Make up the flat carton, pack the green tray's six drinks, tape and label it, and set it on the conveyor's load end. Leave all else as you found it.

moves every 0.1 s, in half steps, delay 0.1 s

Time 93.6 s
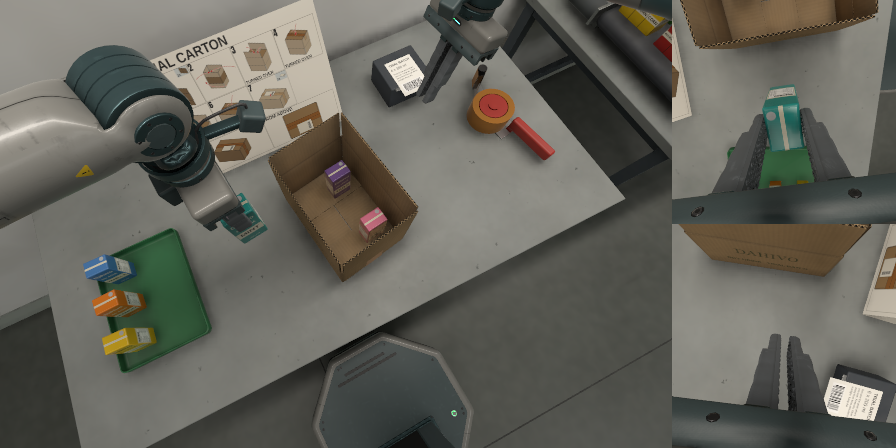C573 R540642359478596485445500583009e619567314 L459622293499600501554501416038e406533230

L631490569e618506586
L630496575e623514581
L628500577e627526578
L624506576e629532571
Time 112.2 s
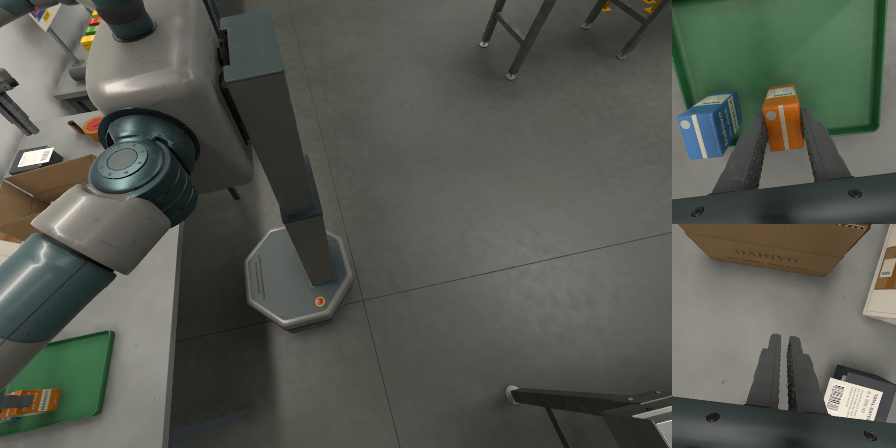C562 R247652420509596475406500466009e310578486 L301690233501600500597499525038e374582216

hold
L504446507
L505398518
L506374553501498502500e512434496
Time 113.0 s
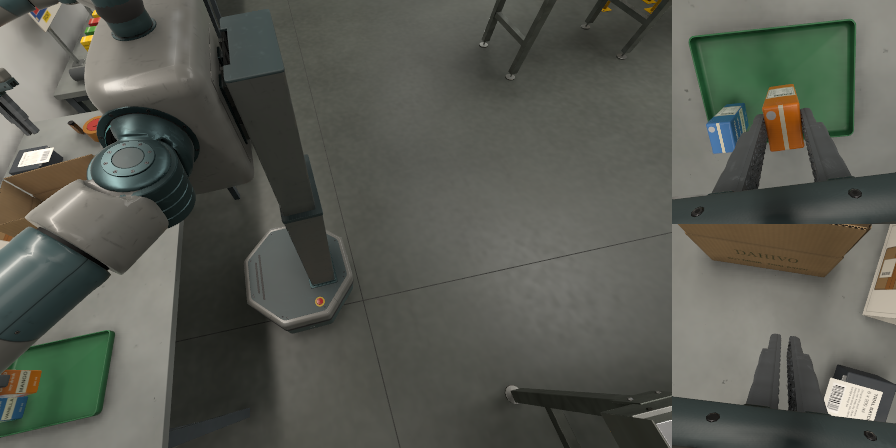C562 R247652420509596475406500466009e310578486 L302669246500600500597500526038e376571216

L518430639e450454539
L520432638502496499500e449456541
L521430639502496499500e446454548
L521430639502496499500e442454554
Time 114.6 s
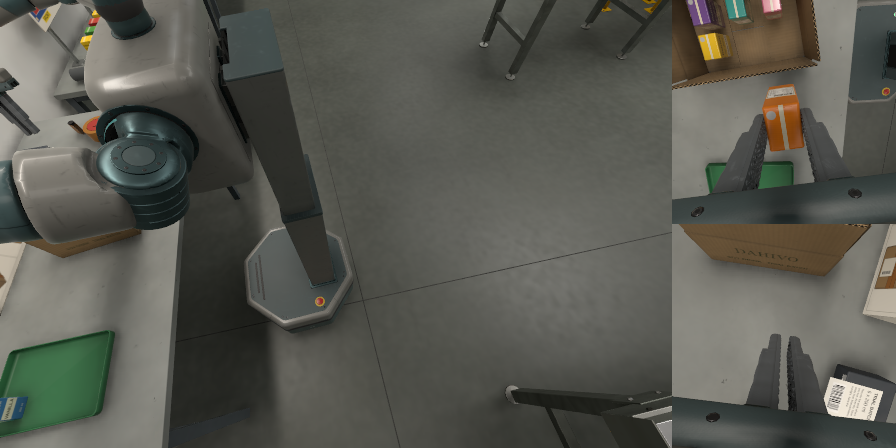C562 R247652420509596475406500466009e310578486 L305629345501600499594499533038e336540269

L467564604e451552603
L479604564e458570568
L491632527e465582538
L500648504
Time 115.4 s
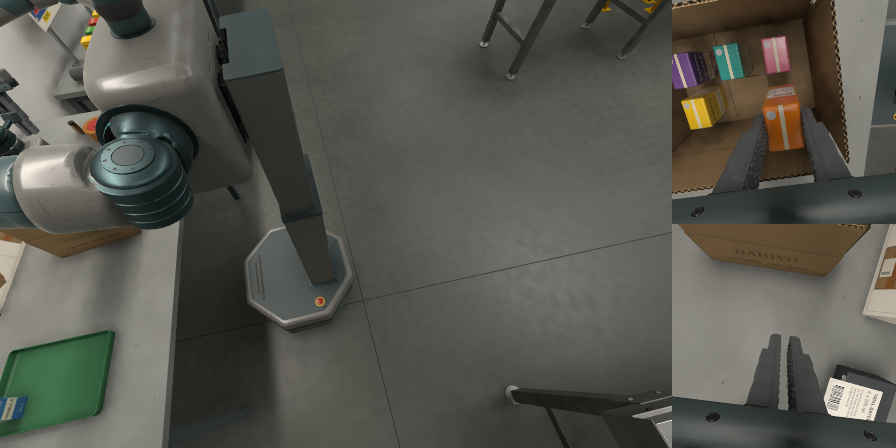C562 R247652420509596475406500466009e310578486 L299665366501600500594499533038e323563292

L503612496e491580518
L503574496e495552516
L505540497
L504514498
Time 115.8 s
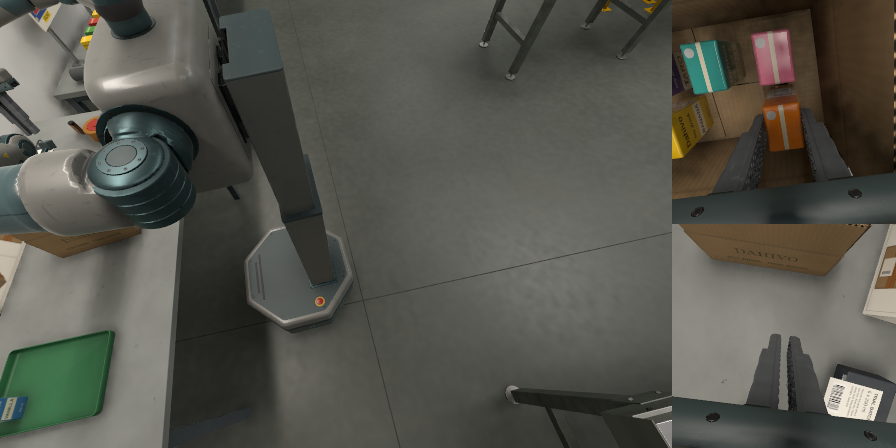C562 R247653420509596475406500466009e310578486 L299687366501600500594499534038e321577295

L504506498500500500516
hold
hold
hold
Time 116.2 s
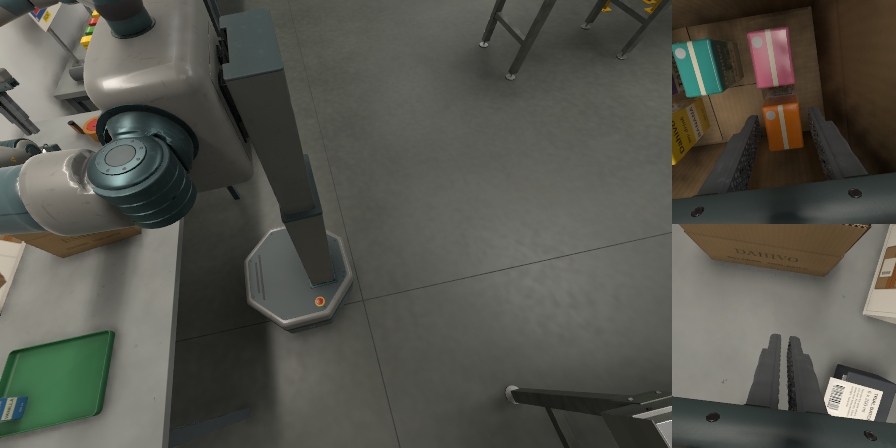C562 R247652420509596475406500466009e310578486 L299689366500600500594500534054e321579295

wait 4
L504496496
hold
hold
hold
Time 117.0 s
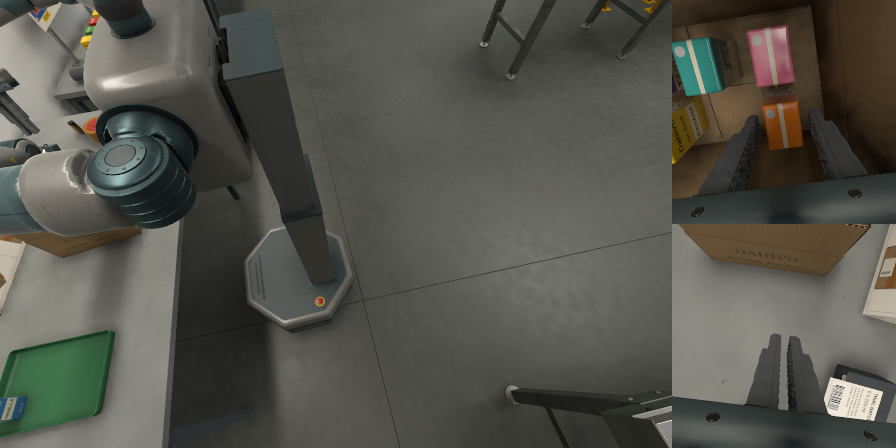C562 R247652420509596475406500466009e310578486 L299689365500600500594500534054e321578295

hold
L502446499
L501392497
L501350497
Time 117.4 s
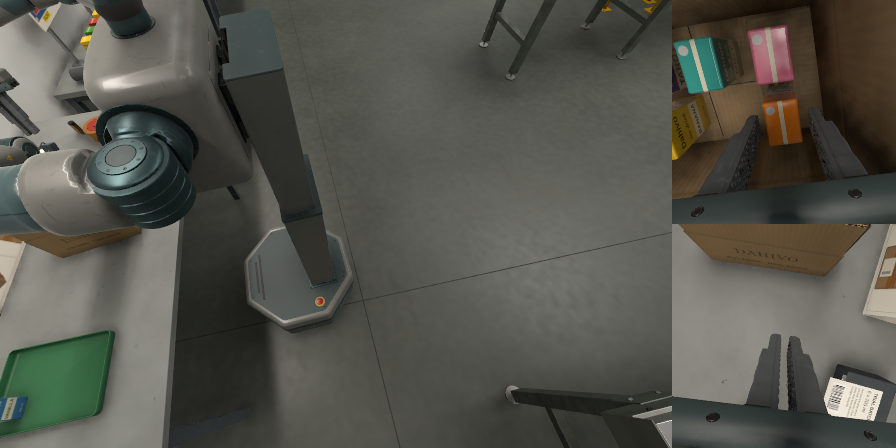C562 R247653420509596475406500466009e310578486 L299684365500600500594500534054e321577295

L506344495
L511350481e522406469
L516364461e529412454
L526410422e535436422
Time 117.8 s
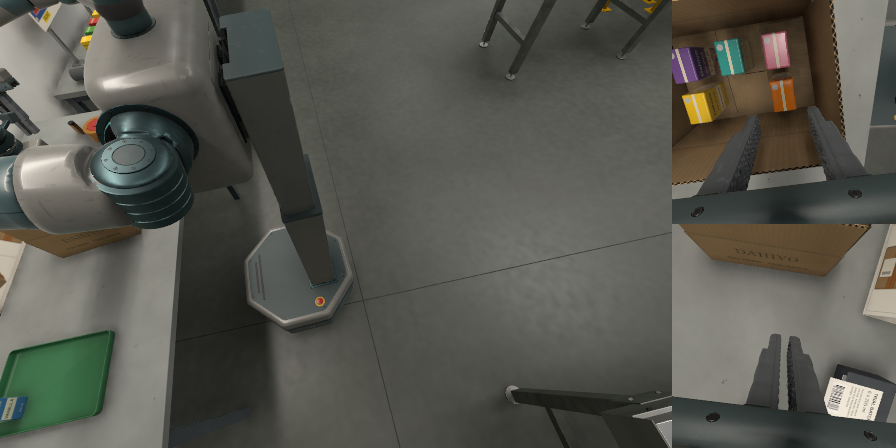C562 R247652420509596475406500466009e310578486 L299658364500600500594500534054e324560290

R507496492 L535458384
R529492465504500503500 L531496357500502500500
R553488433508500503500 L516512344500504500503
R574484411511500504500e487478479 L498520344e551522378
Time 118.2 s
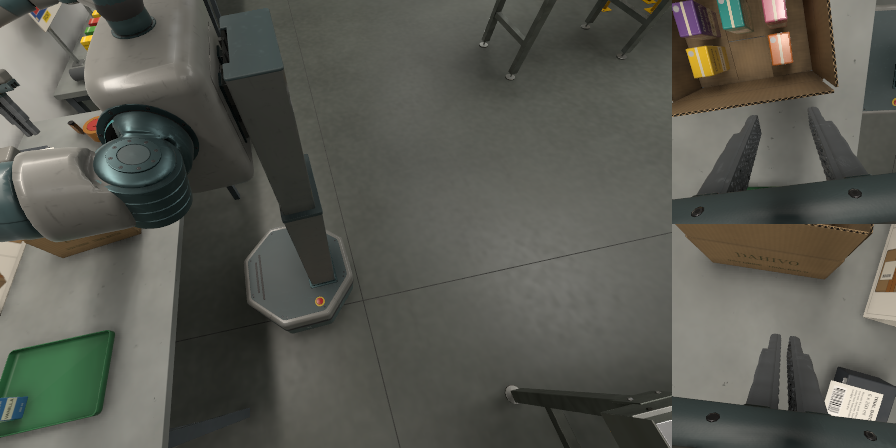C562 R249652417509597476406500466009e310578486 L304650344499600500594500533056e331551272

R579484404511500504500e482474469 L481524346499504498500e551526392
R578484401508500503500e476476461 L471526349499504498500e552528402
R572490399505500502500e470484450 L467526349499506498504e553530410
R563496390503500501500e463490436 L467528349e553532418
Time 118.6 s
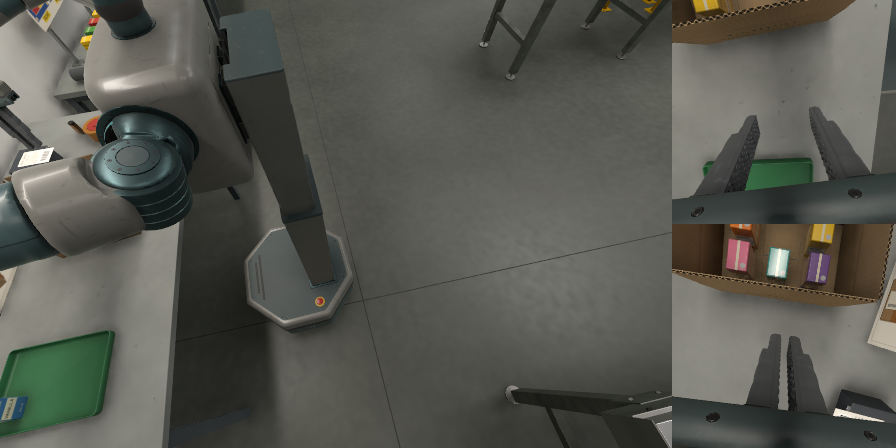C562 R262650400506598482406500467009e308573482 L301655317500600501595500530061e341555251

R552508391 L467528349498506501500e552534425
R536538412 L467528349e551534432
R523568448 L466526347498506501503e548534440
R504566500 L465524350e544534449
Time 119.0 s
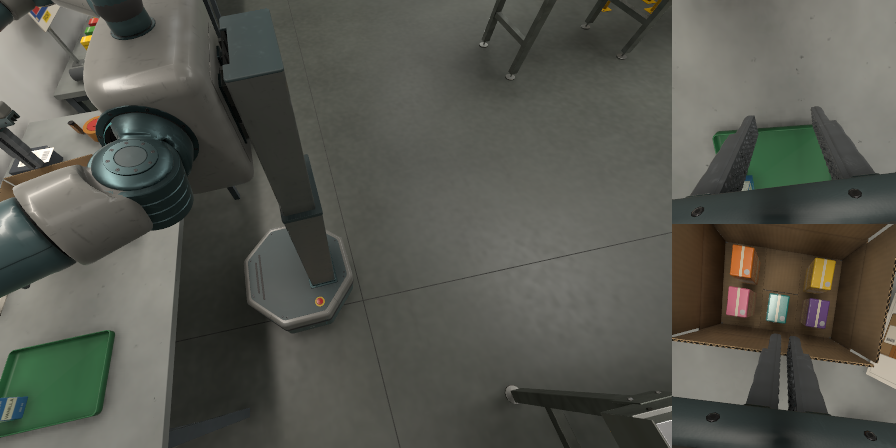C562 R271653383506598484406500467009e302572472 L294660290500600501596499527064e351560237

R488534539 L466526352498506501500e538536456
R486478547 L467526353e530532467
R488436538 L467524351498506501504
R475434544498498501500 L467524351
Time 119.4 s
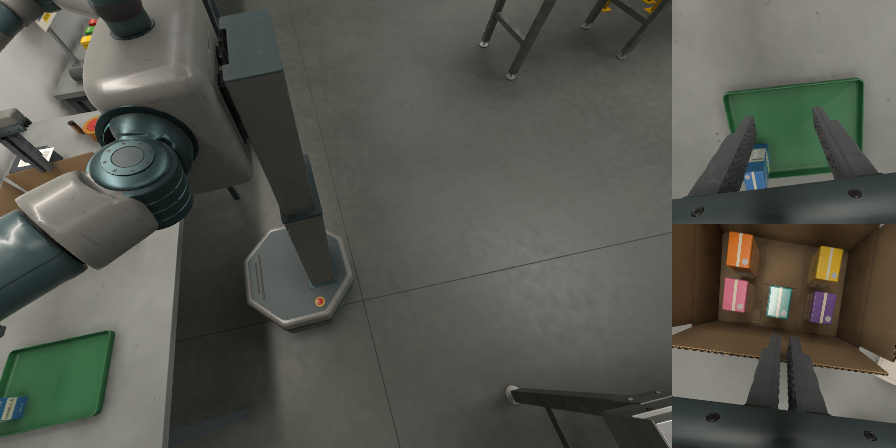C562 R269658387506598483406500467009e303576473 L288665264501600501597499524068e359566228

R460458563497500499500 L467526349498506501500
R447488582495500498500 L465526350
R442500590494500496500 L466524361499504503500
R439504593494500496500e516512528 L476516404
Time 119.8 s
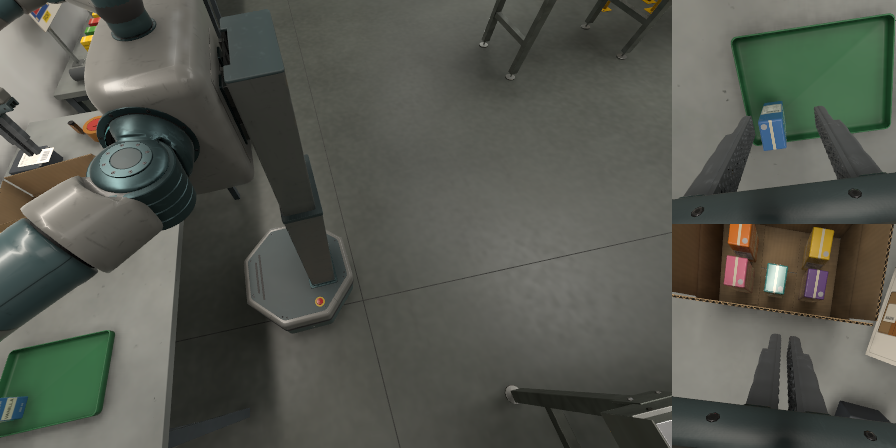C562 R262651398507598481406500466009e306574480 L282670237501600501598499521068e362573225

R441504592494500496500 L489506452
R443504591495500498500 L498500487496502502500
R447504585495500498500
R463502561496500500500
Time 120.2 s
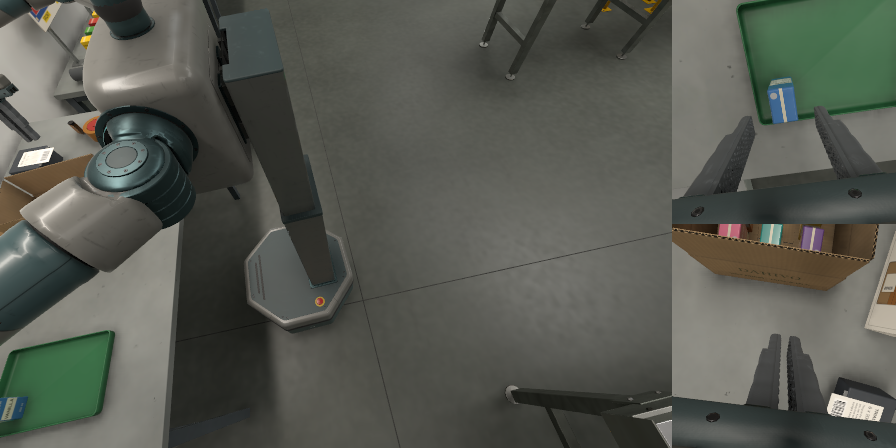C562 R251652414509597477406501466009e309576485 L280671228500600501598500520068e361576225

R481500530
hold
L502498499
hold
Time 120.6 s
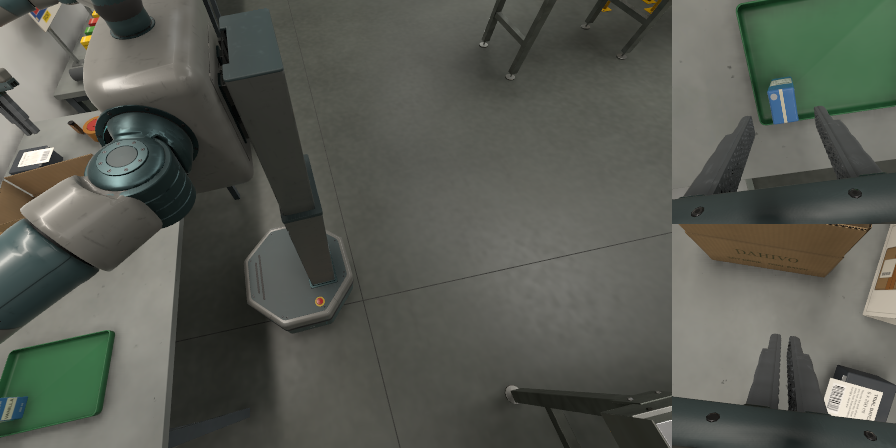C562 R247652420509596475406500466009e310578486 L280671228500600500598500520068e361576225

R503498501 L503504501
L501536502500498500500
L499572503
L501596502501498502500
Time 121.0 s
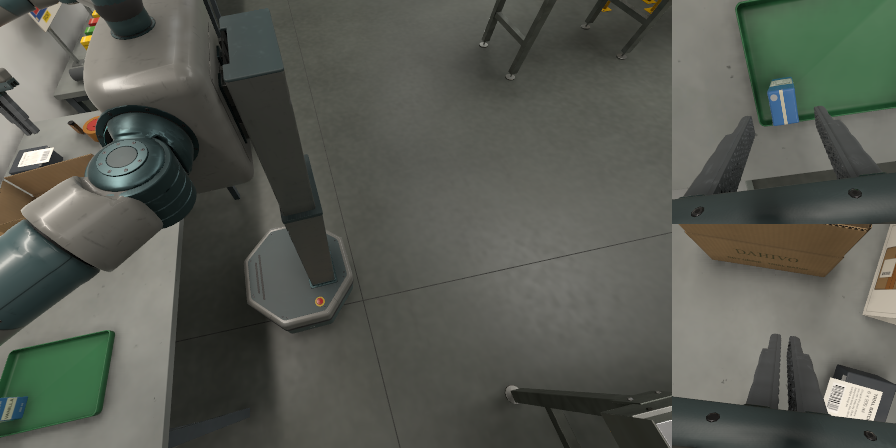C562 R247652420509596475406500466009e310578486 L280675228500600500598500520068e361577225

L501596502e479554520
L503566501
L503530501500500500500
hold
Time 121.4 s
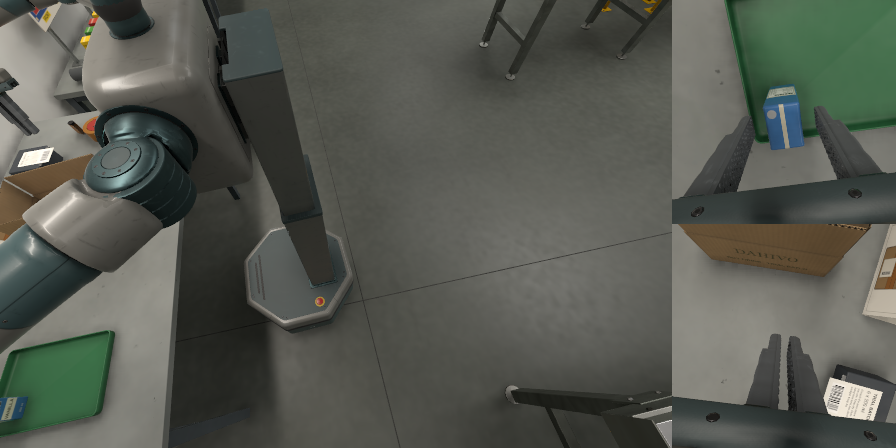C562 R247652420509596475406500466009e310578486 L280690228500600500598500521068e358586228

L503498501500500500465
hold
hold
hold
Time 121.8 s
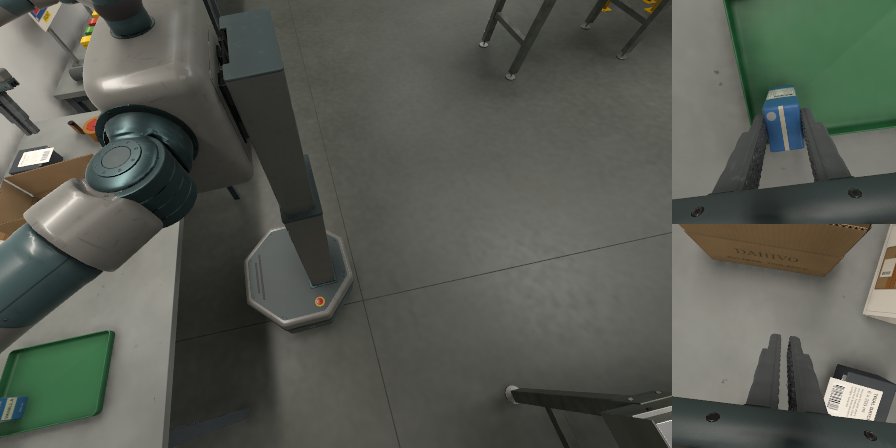C562 R247652420509596475406500466009e310578486 L280690228500600500598500521038e357586228

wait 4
L501498502
hold
hold
L504446507
L505398518
L510374551501498502500
L520388588500496500500
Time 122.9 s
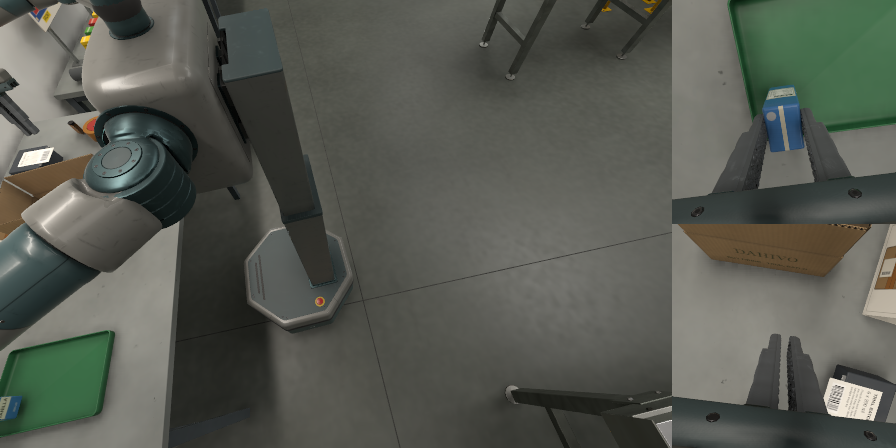C562 R247653419509596475406500466009e310578486 L279683229500600500598500521038e359582227

L524408618500494500500
L525420631e488444515
L526428637502494499500e482446522
L527430639e475446530
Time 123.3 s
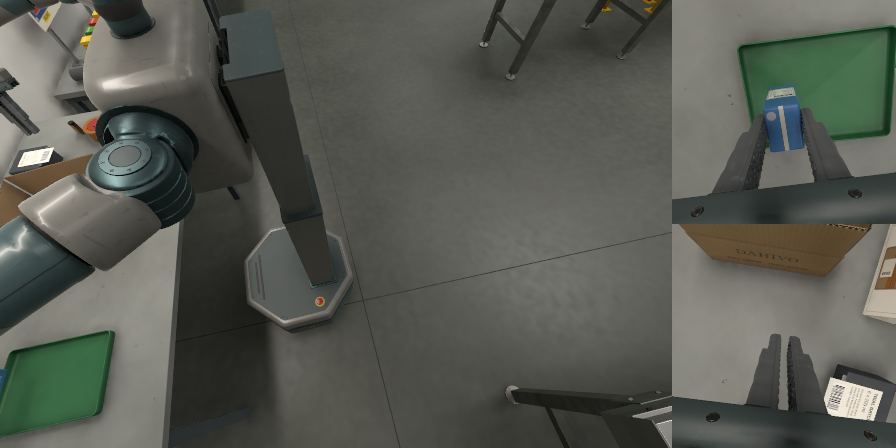C562 R247652420509596475406500466009e310578486 L282666247499600500597501524038e361570226

L527430639501494497500
L527428639501494497500
L527430639502494499500
L527430639502494499500
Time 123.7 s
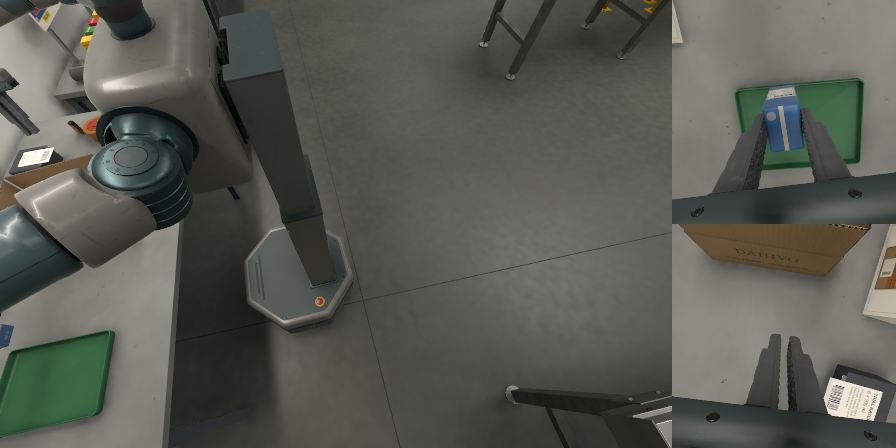C562 R247652420509596475406500466009e310578486 L286654271500600500596500527038e357560231

L527430639502494499500e460450558
L526430637e457448566
L525432638500496500500e456448573
L521436639500496500500e454454582
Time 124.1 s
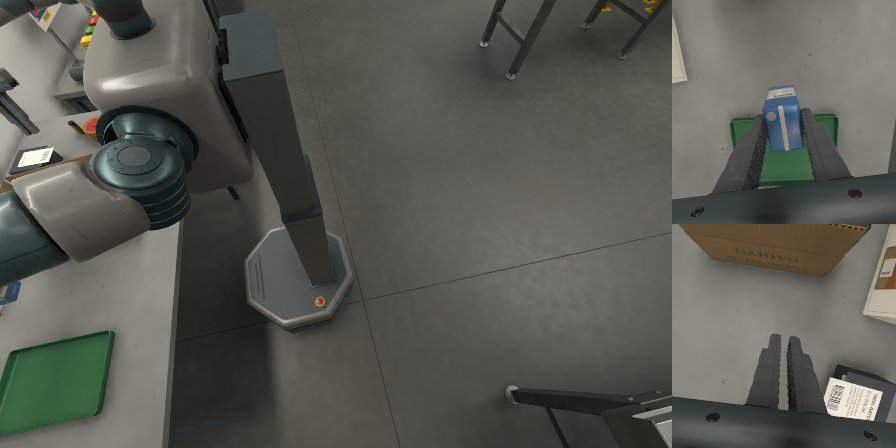C562 R247652420509596475406500466009e310578486 L290642295500600500595500530038e351551240

L513444641500494500500e450460592
L503452644e446470601
L491464646e442480612
L478474648e440492622
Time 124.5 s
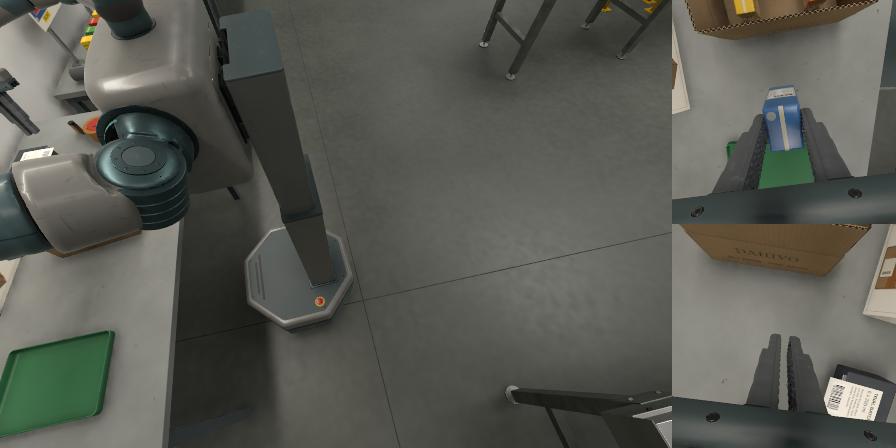C562 R247653420509596475406500466009e310578486 L292632320500600500594500533038e343543255

L465488645503498501500e441504628
L459502641
L463534622
L471570598501500502500
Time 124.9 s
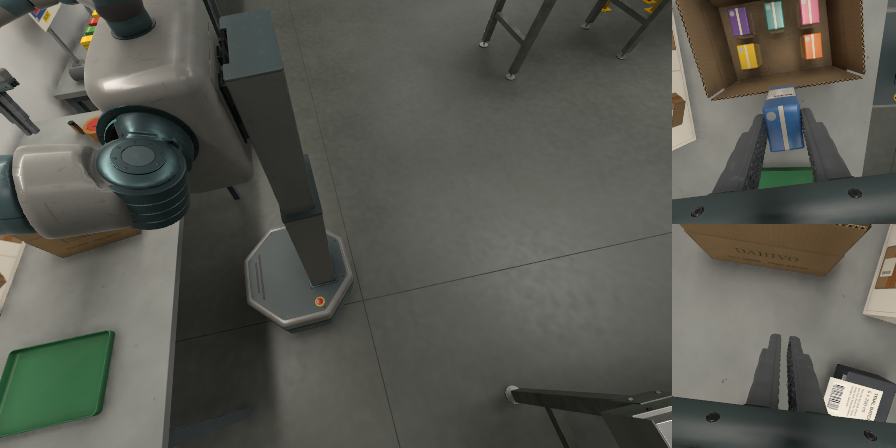C562 R247653420509596475406500466009e310578486 L286629346501600500594499534038e333542277

L482608558
L492634524
L499648503
L503652496e477594516
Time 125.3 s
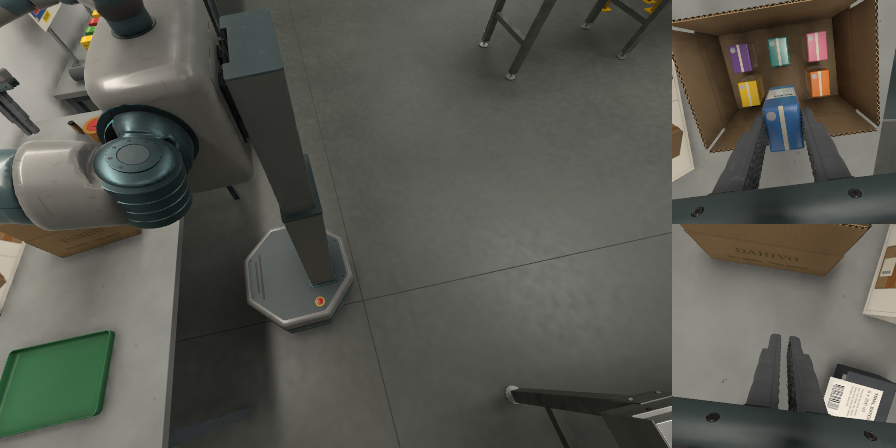C562 R247653420509596475406500466009e310578486 L281646360501600500594499534038e325553290

L503652496e480596519
L504648498e483596524
L504632498
L504610496
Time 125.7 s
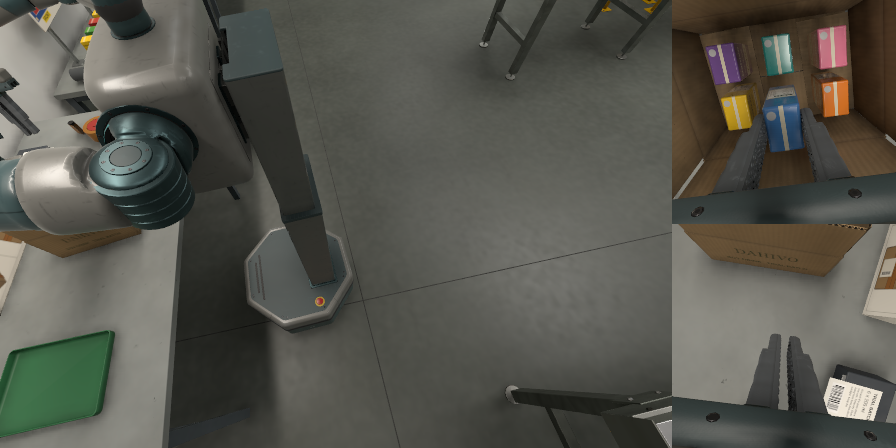C562 R247652420509596475406500466009e310578486 L281673360501600500594499534038e322569293

L504574496
L504542496
hold
L502504499500500500516
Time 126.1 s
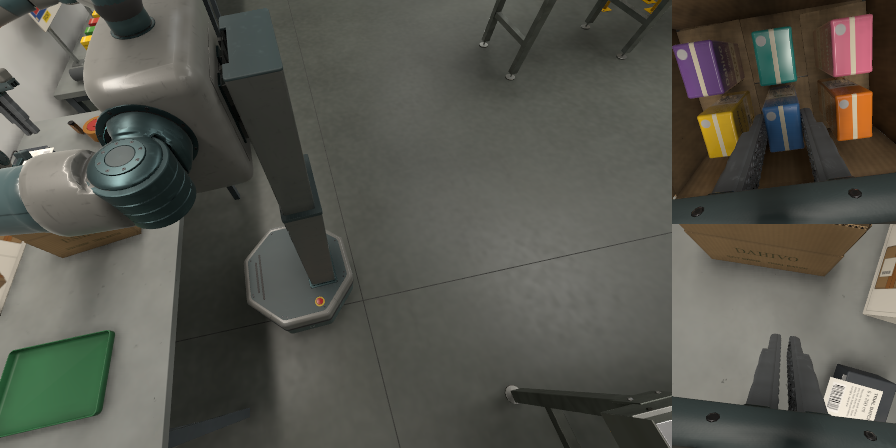C562 R247653420509596475406500466009e310578486 L282689360500600500594500534038e321580295

L502500499
hold
hold
hold
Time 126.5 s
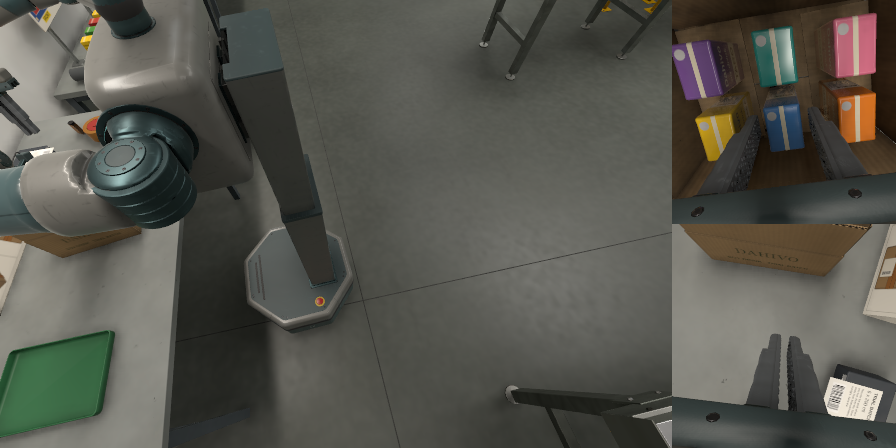C562 R247652420509596475406500466009e310578486 L281689360500600500594500534054e321580296

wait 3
L505496497
hold
hold
L501498497
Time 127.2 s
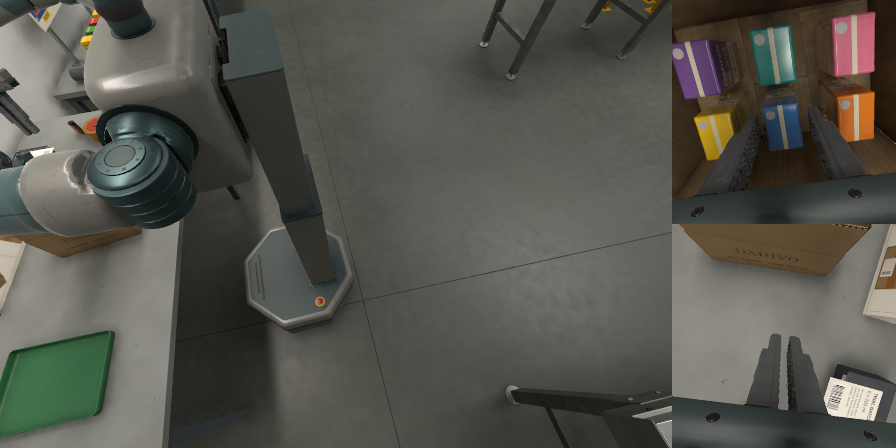C562 R247652420509596475406500466009e310578486 L282689360500600500594500534054e321580295

hold
hold
R498490465 L504450498
R492484430 L504404498
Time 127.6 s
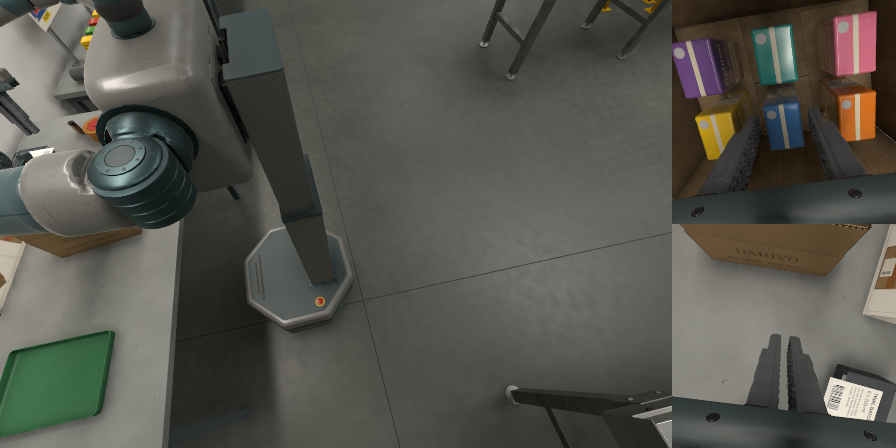C562 R247652420509596475406500466009e310578486 L281689359500600500594500534054e321580295

R488478405 L501366497
R487478399e458488425 L504360496
R488478401 L505360497500500500500
R488480401501498502503 L509364504501498502489e517414494
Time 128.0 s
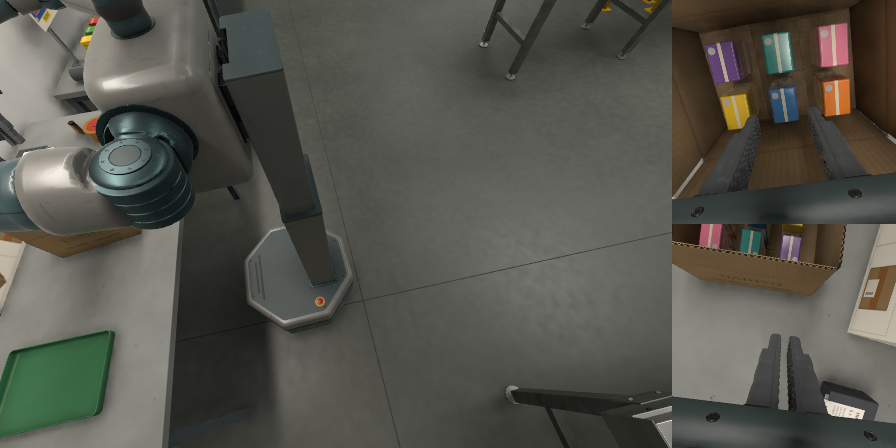C562 R244649404509596475406501466009e304577477 L281667359500600500594500534054e322568292

R486486402501494502503 L533388521500492509500
R486490402504490503496 L559418542502482517479
R486498402504484504500 L588458559502476526500
R488502401507480505495 L601486568504470530486
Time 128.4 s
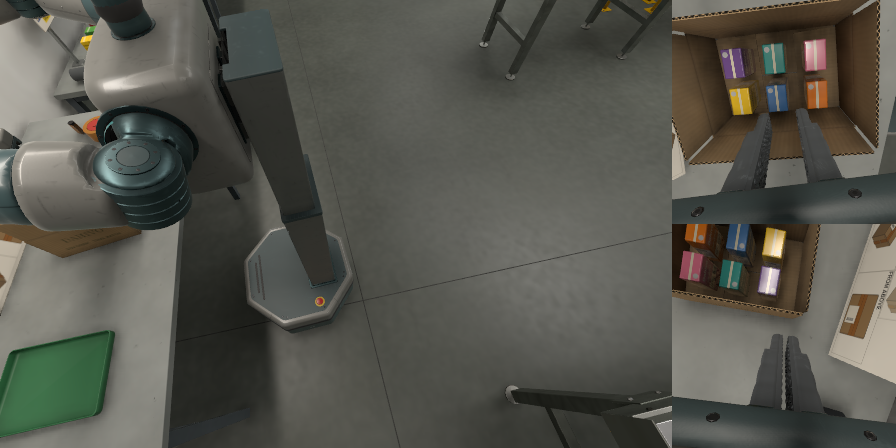C562 R242648387510597477407501462005e298575463 L287649364493600501591506540029e326551291

R488508401507478505500 L608502573505470531500
R486510402507476505500 L608506573505468533485
R485514404507474505500 L610508572505468533500
R486514411507476505500 L604506569505468531500
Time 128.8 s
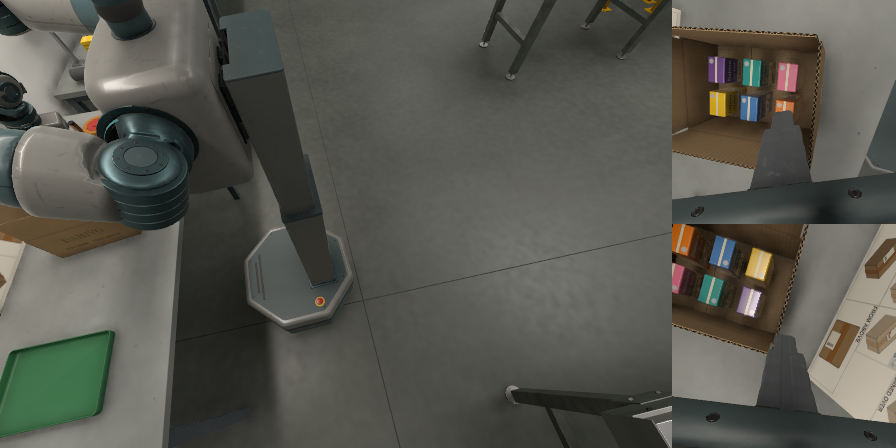C562 R239649370510598483414500450000e293576444 L305649377473596499579523556000e329538304

R493510437504484504500 L573504546504478521500
R499502467 L539502523503488510500
L513500504
hold
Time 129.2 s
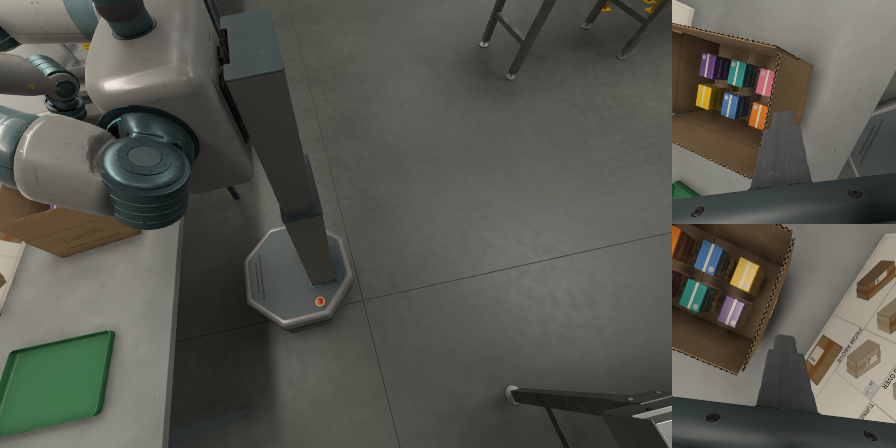C562 R237651360510599486419500442000e291577429 L317650385462592497569531566000e331534322

hold
R504524500e500510491 L501526497e479544488
R508550503 L498554496e464576487
R509570504 L497576495500502500500e455610482
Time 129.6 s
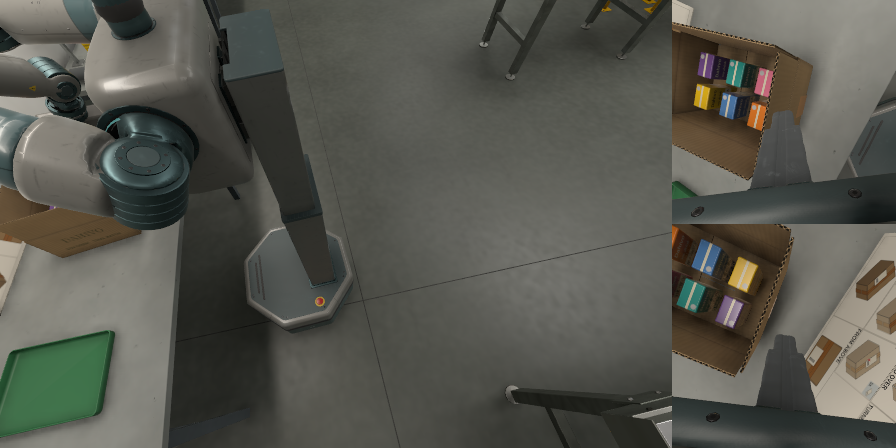C562 R237653360510599486418500442000e291577429 L317652385462592497569531566000e331536322

R509570504 L492574493e463602485
R520550508 L487552491e476574483
R531522509 L477524489e488536481
R543502514 L469502487
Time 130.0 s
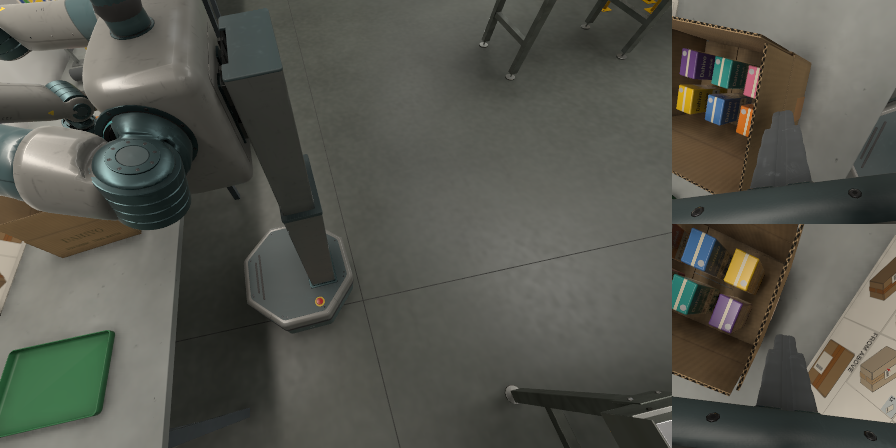C562 R239664361510599486418500442000e291583431 L314664384462592497569531565000e324552319

R549494513 L462496483
R553498516 L454500480
R557506516 L446508478
R561516519 L442518478
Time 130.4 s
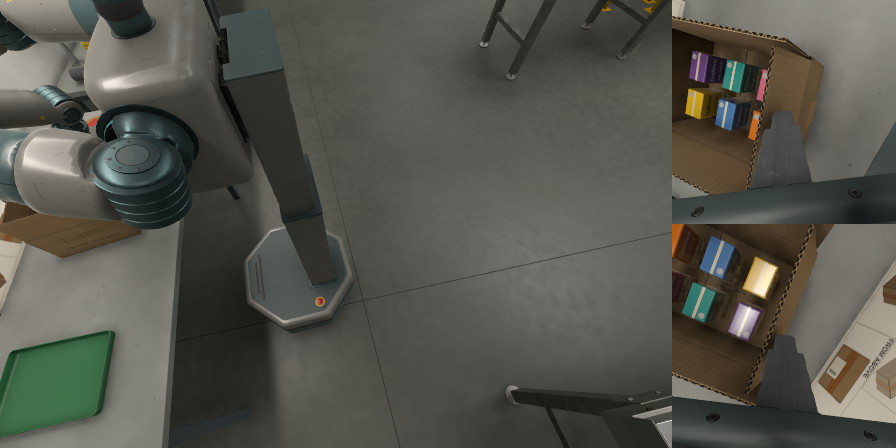C562 R247665364509599486418499442000e292582439 L307665381462593497570530565000e323554315

R563526518 L443528480499502503500e494524479
R557536516501510497500 L446540482499514503500e493530477
R549544513501520497500 L454548485499530503500e493534472
R538548510501528497500 L465554488501540502500e492538466
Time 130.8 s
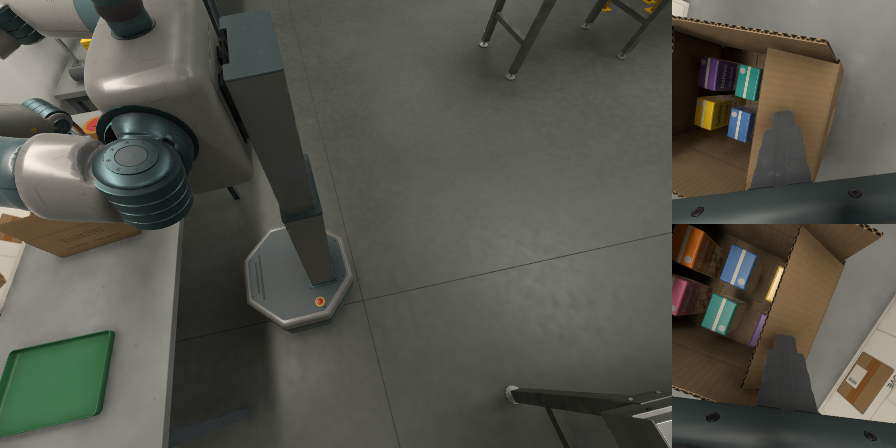C562 R256670367508599485416499445000e293583447 L298671378462593499573530562000e322557310

R531550509501528497540 L475552490502546504500e494536465
R535538512501520497540 L485536492501546502500
R542520517501510497540 L495518494499544503500
R546506520499504498540 L498506496499530503500
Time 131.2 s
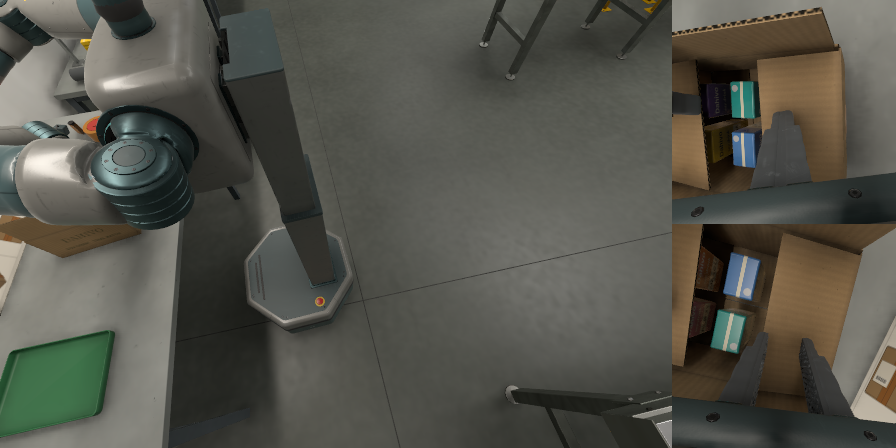C562 R261677369506599484409499458045e294586451 L294678377463592510586530541000e321563305

R548502520499500498540
R548504520502500499540
R553508520501500497540
R547512519502500499514
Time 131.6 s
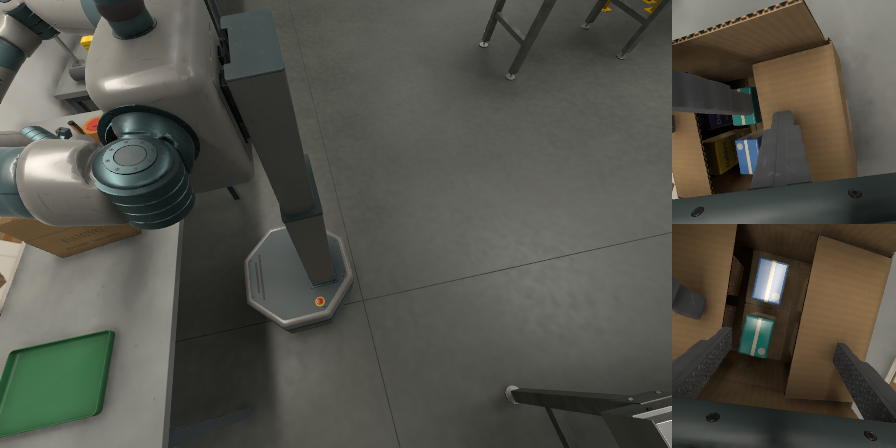C562 R270677373506599484409499458126e296585458 L294679377463592513590531532000e322563302

R545518518501500497500 L502494495502502499510
R531518513 L502458490508512498507
R519514506 L504420487519524497500e521444418
L504390480528532497503e535420393
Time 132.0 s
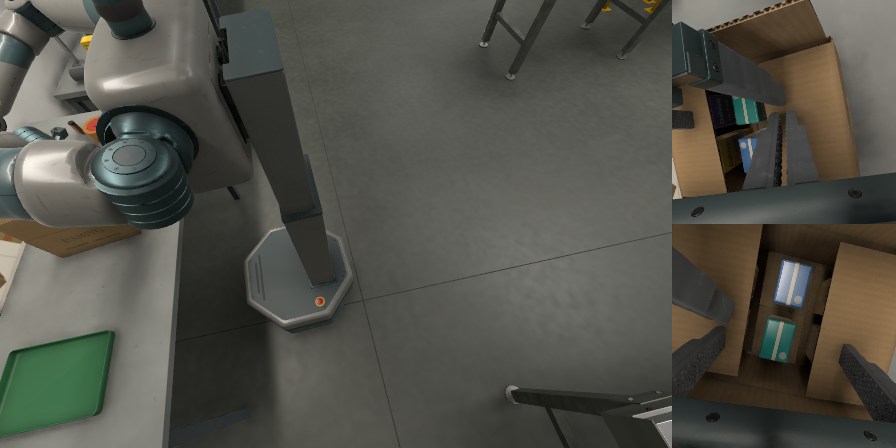C562 R275680376506599484409499458128e298586462 L294675376465592517591529529004e322561300

L504386476531536495500e544418388
L505404475530536494500e544436401
L504426476528534493500e538462411
L501444475528530493500e531508402
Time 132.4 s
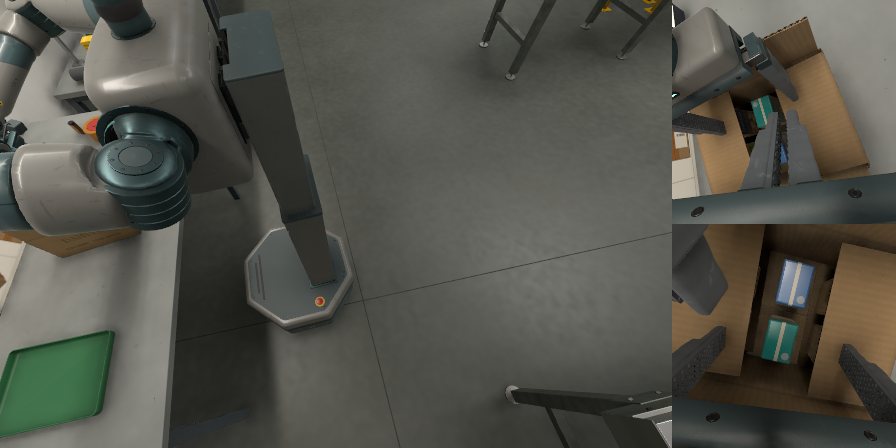C562 R275680376506599484409499458128e298586463 L294658372473588539596523514008e329548282

L498458474528528493500e526568382
L501472475529528492500e526620368
L503482474532530488500e527664375
L504488471536530486500e534680389
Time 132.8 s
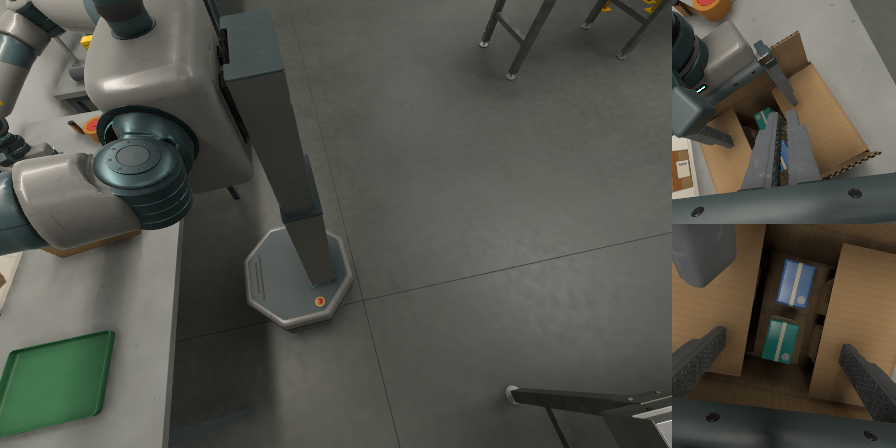C562 R276680376506599484409499458128e298586463 L293651367485581557598517501008e334554263

L504490469539530485500
L504492469544526485500
L504492469546522484500
L503494467549516482500
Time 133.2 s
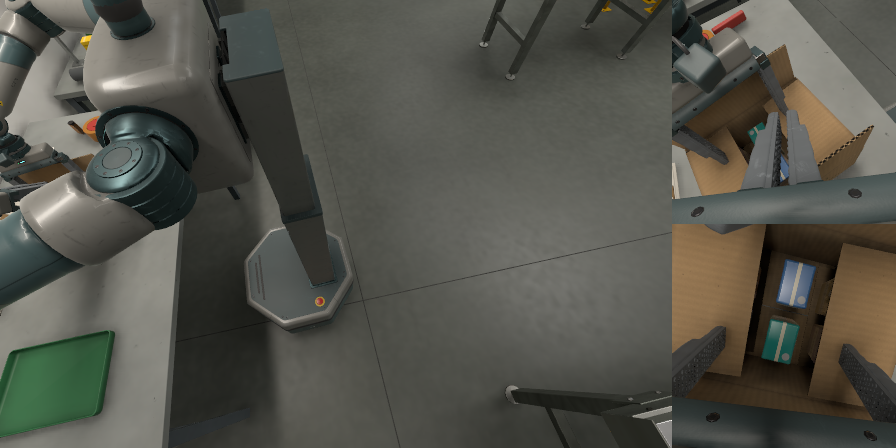C562 R276680376506599484409499458128e298586463 L293649362503566575599510487008e341583246

L504494464549510482500
L504496464552502483500
L503500467551496486500
R504504500 L503508467551490486500
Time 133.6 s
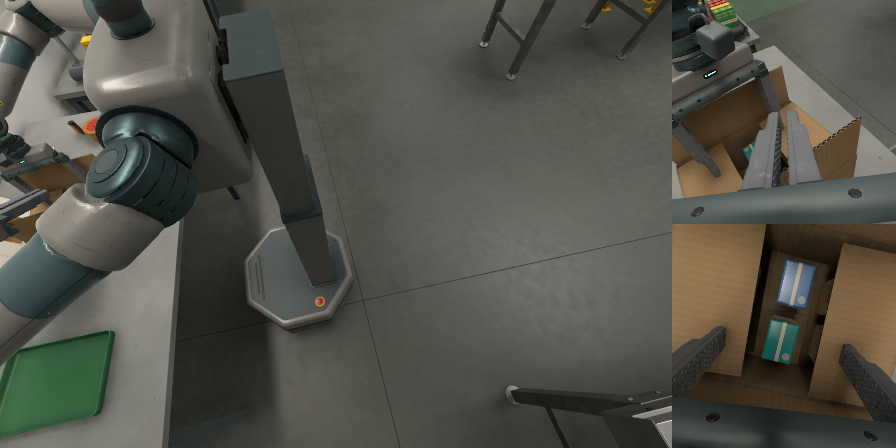C562 R276680376506599484409499458128e298586463 L293648356513540591599504484008e349607241

L503512467550486488500
L502514468549484491500
L503520479539486494500
L502526490525492496500
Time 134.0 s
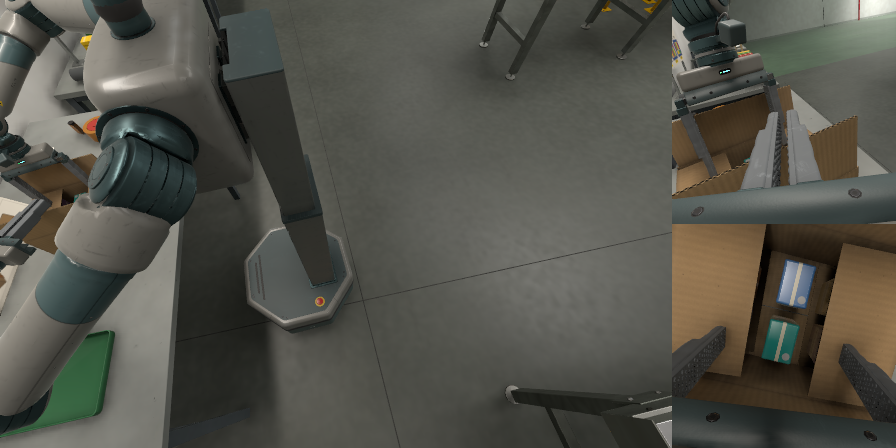C562 R276680376506599485409499458128e298586463 L293651350507511599600501493008e360626239

L499522512e500530522
L492514529
L487508549
L482510563497500499500
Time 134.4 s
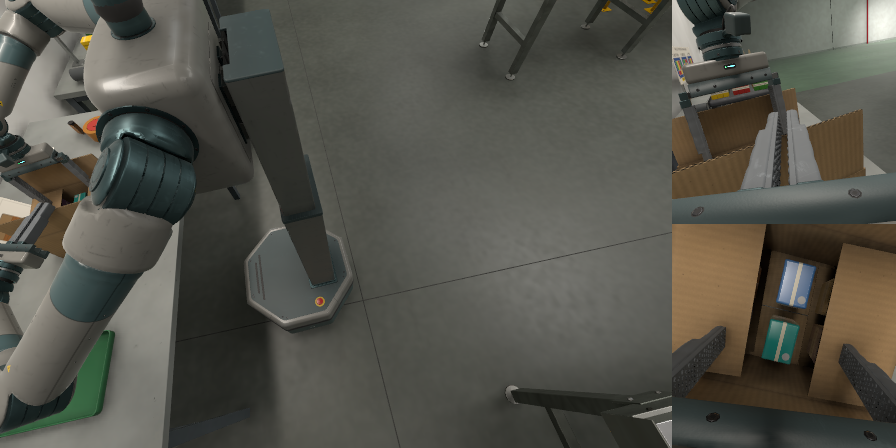C562 R276680376506599485409499458128e298586463 L292654352505503600600500495008e362634242

L476522577
L473534590496500500500
L474550587492500502500
L478558576487500502500
